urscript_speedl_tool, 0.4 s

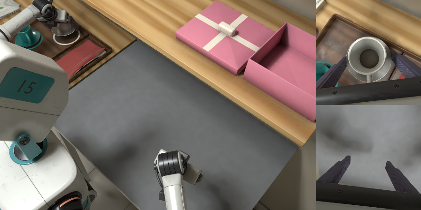R 78 989 421, 21 92 34, -85 0 52, 100. L -478 1079 1213, 4 88 47, 100 0 -9, 121. Camera 1140, -1 82 57, 100 1 0

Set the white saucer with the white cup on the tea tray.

speedl(in_tool([0.000, 0.000, 0.000, 0.00, 0.00, 0.00]), a=5) # right
rq_move(56) # right
speedl(in_tool([-0.006, -0.001, 0.014, 0.00, 0.00, 0.00]), a=5) # left
rq_move(36) # left
